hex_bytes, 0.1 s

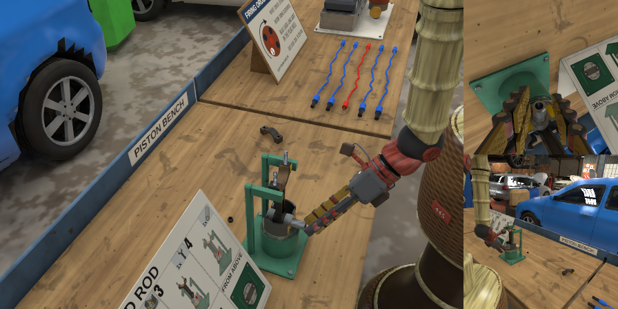R 147 696 565, -68 72 -11, -37 -47 -80, 30. Base. Camera 814, -3 65 76, 100 5 0

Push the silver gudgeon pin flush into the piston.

8278097F0800800800EE9800800800
